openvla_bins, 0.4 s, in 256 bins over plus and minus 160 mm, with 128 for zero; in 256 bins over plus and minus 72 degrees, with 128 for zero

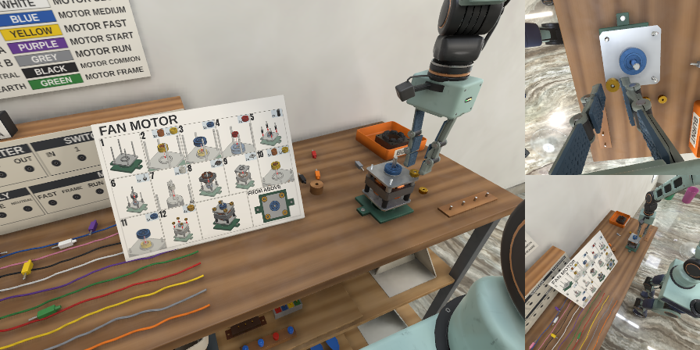R 342 -31 590, 6 81 59, -47 -50 73, 26. Base. Camera 489, -6 -81 -59

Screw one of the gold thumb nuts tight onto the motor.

128 128 128 122 54 74 47 128 128 128
